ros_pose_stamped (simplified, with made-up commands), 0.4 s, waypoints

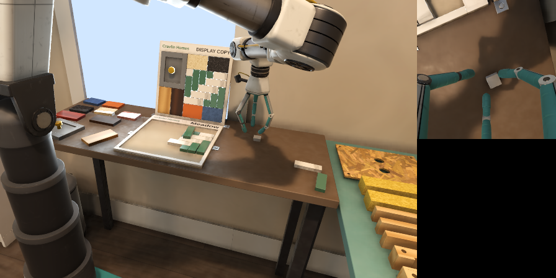R 573 -385 51, 10 0 -100, 67 -74 6, 47, tips 0 -30 200, 25 15 199, -26 15 200. Base. Camera -345 -524 477, 84 28 -47, 34 -94 5
pose: {position: {x: 0.5734, y: -0.3846, z: 0.0514}, orientation: {x: 0.932, y: 0.359, z: 0.046, w: 0.016}}
gripper: {position: 0.0469}
thumb: {thumb_x: 0.0000, thumb_y: -0.0300, thumb_z: 0.1998}
index: {index_x: 0.0255, index_y: 0.0150, index_z: 0.1992}
middle: {middle_x: -0.0260, middle_y: 0.0149, middle_z: 0.2000}
base: {forward: 0.0000, left: 0.0000, turn_left: 0.000}

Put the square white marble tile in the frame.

pose: {position: {x: 0.5986, y: -0.4028, z: 0.0385}, orientation: {x: 0.951, y: 0.307, z: 0.047, w: 0.011}}
gripper: {position: 0.0470}
thumb: {thumb_x: 0.0000, thumb_y: -0.0300, thumb_z: 0.1999}
index: {index_x: 0.0251, index_y: 0.0145, index_z: 0.1993}
middle: {middle_x: -0.0259, middle_y: 0.0149, middle_z: 0.1991}
